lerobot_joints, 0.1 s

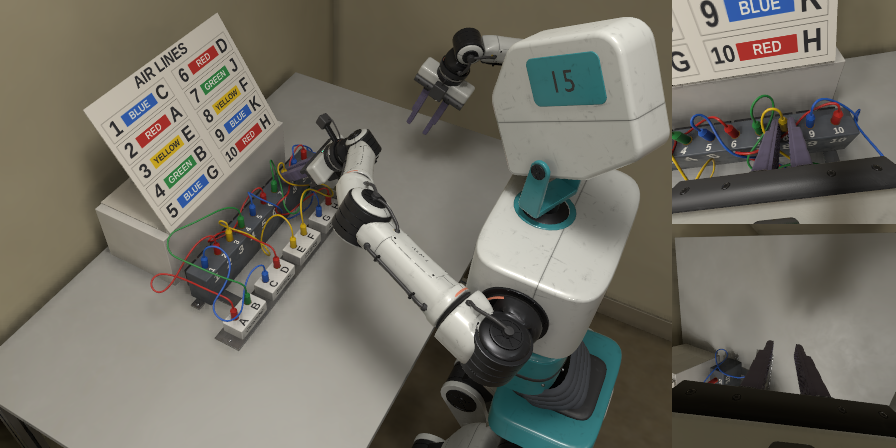R joints 133 80 -120 114 -89 82 -57, 454 -394 157, 35 0 -94, -94 -1 -35, 36. L joints 101 -16 -116 56 -118 61 -90, 666 -119 104, 76 1 -64, 1 -100 0, 14. Torso joints 304. Base. Camera -19 857 1173, 34 -60 -72, -87 -50 1
{"right_j1.pos": 133.2, "right_j2.pos": 79.7, "right_j3.pos": -120.0, "right_j4.pos": 114.5, "right_j5.pos": -89.2, "right_j6.pos": 81.7, "right_j7.pos": -56.9, "right_grip.pos": 28, "left_j1.pos": 100.5, "left_j2.pos": -16.4, "left_j3.pos": -116.2, "left_j4.pos": 56.4, "left_j5.pos": -117.6, "left_j6.pos": 61.2, "left_j7.pos": -90.4, "left_grip.pos": 11, "t1.pos": 303.8, "forward.pos": 0.0, "left.pos": 0.0, "turn_left.pos": 0.0}

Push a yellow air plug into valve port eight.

{"right_j1.pos": 133.3, "right_j2.pos": 79.7, "right_j3.pos": -119.9, "right_j4.pos": 114.5, "right_j5.pos": -89.1, "right_j6.pos": 81.9, "right_j7.pos": -56.9, "right_grip.pos": 28, "left_j1.pos": 101.1, "left_j2.pos": -16.2, "left_j3.pos": -115.2, "left_j4.pos": 56.1, "left_j5.pos": -115.3, "left_j6.pos": 61.8, "left_j7.pos": -92.8, "left_grip.pos": 0, "t1.pos": 302.9, "forward.pos": 0.1, "left.pos": 0.0, "turn_left.pos": 0.0}
